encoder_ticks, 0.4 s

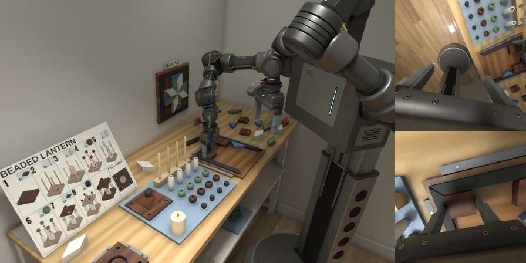R joints 79 51 -109 116 -67 -18 22, 403 -335 35, 0 1 -100, -77 -64 -1, 67. L joints 124 -3 -92 124 -67 26 -138, 317 -19 333, 0 0 -100, 0 -100 0, 110. Torso joints 786. Base. Camera 838 773 779, -28 -84 -47, -95 31 3
2943,2633,810,3369,1282,1842,2304,67,3458,2011,1006,3454,1287,2341,474,110,786,0,0,2048

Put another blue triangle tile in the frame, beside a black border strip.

2976,2744,807,3456,1255,1850,2125,67,3459,2010,1006,3453,1287,2342,475,110,786,0,0,2048
